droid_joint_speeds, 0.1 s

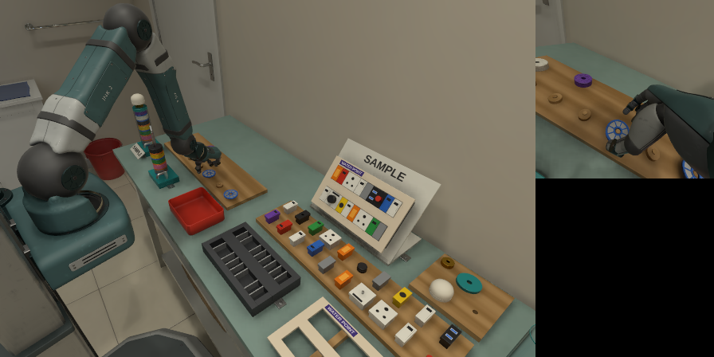R joints -20 46 123 -31 35, 540 208 59, 5 39 -92, 99 -13 0, 38, tips 15 10 124, 15 83 125, 6 44 74. Torso joints 691. Base. Camera -14 -659 718, 58 58 -58, 70 -71 -1

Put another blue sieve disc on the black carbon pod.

[0.01, 0.09, -0.03, -0.06, -0.01, 0.60, 0.000, 0.000, 0.000, 0.000, 0.000, 0.000, 0.000, 0.000, 0.000, -0.001, 0.000, 0.000, 0.00]
